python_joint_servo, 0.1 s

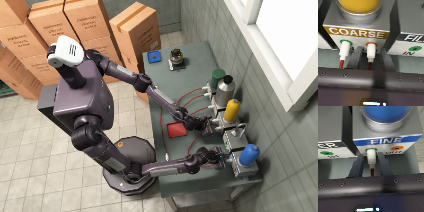R joints 25 22 -6 73 -28 -47 -146, 707 -314 57, 68 1 -73, 1 -100 0, 30. L joints 54 -11 -76 41 2 -52 -105, 706 -115 57, 79 1 -61, 1 -100 0, 37. Torso joints 809. Base. Camera 429 -626 1198, -4 54 -84, 98 -13 -13
right.servo_j([0.435, 0.378, -0.111, 1.271, -0.487, -0.826, -2.545])
right.gripper.move(0.030)
left.servo_j([0.943, -0.191, -1.323, 0.713, 0.040, -0.910, -1.837])
left.gripper.move(0.037)
torso.move(0.809)
base.move(0.000, 0.000, 0.000)

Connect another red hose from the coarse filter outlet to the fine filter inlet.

right.servo_j([0.436, 0.379, -0.109, 1.267, -0.488, -0.822, -2.546])
right.gripper.move(0.038)
left.servo_j([0.944, -0.199, -1.323, 0.699, 0.040, -0.906, -1.837])
left.gripper.move(0.041)
